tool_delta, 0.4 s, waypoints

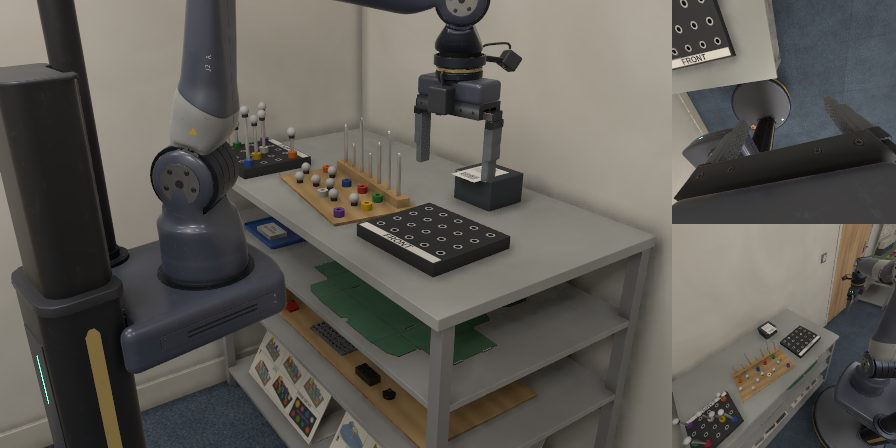R 165 276 871, 0 100 0, 65 0 -76, 110. Base. Camera 556, -1 39 92, 100 2 0

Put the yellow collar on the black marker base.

R500499500 B528566437
